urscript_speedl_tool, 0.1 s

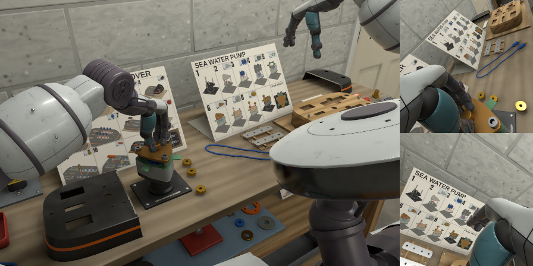R 319 288 1009, 0 100 0, -39 0 92, 119, tips 21 -12 152, 30 128 154, 6 128 154. L -128 466 735, 2 100 3, -38 4 -92, 14, tips 22 -41 153, 34 -75 155, 9 -75 155. Camera 632, -1 51 86, 100 2 0

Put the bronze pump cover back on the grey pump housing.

speedl(in_tool([0.000, 0.000, 0.000, 0.00, 0.00, 0.00]), a=5) # right
rq_move(0) # right
set_thumb([0.000, 0.000, 0.000]) # right
set_index([0.000, 0.000, 0.000]) # right
set_middle([0.000, 0.000, 0.000]) # right
speedl(in_tool([0.001, 0.005, 0.024, 0.00, 0.00, 0.00]), a=5) # left
rq_move(255) # left
set_thumb([0.000, 0.000, 0.000]) # left
set_index([0.000, 0.000, 0.000]) # left
set_middle([0.000, 0.000, 0.000]) # left
